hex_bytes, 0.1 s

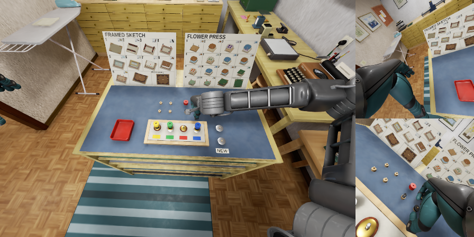R 83 502 355, 0 100 0, -16 0 99, 21, tips 17 22 106, 17 72 107, 6 43 74, -10 40 66. L -412 218 185, 0 100 0, 41 0 -91, 96, tips 15 12 123, 21 -106 124, 4 -106 125, -13 -107 122. Base. Head -24 58. Camera 1430, 0 85 53, 100 0 0

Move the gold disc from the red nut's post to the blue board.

89E74B7D2800800800C78800800800800800800800800800800800800800800800800800800000800800800800800800800800800800800800800800800800800
